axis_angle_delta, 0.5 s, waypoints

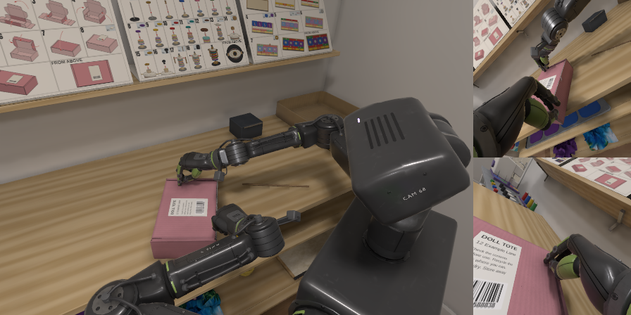R 623 -120 837, 39 19 -90, 82 38 43, 0, tips 16 54 117, 26 50 125, 4 43 121, -10 42 59, -22 40 54. L 359 -40 851, 29 -12 -95, -89 34 -32, 2, tips 14 -34 121, 25 -51 126, 5 -50 125, -10 -43 55, -22 -42 50. Base. Camera 28 387 1466, 49 -66 -57, -79 -61 2

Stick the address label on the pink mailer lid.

right position: 0.0 0.0 -0.4; rotation: -0.12 0.91 -0.39 0.3; thumb: -0.4 -1.1 0.3; index: 0.1 0.2 0.1; middle: -0.1 0.7 0.4; ring: 0.0 0.0 0.1; little: 0.1 0.0 0.0
left position: 0.4 -0.9 -3.8; rotation: 0.63 0.14 0.77 0.3; gripper: 0.0; thumb: 0.4 -2.7 -1.1; index: -0.5 1.5 -0.7; middle: -0.1 1.4 -0.8; ring: 0.0 0.0 0.2; little: 0.1 0.1 0.2
base: 0.0 0.0 0.0
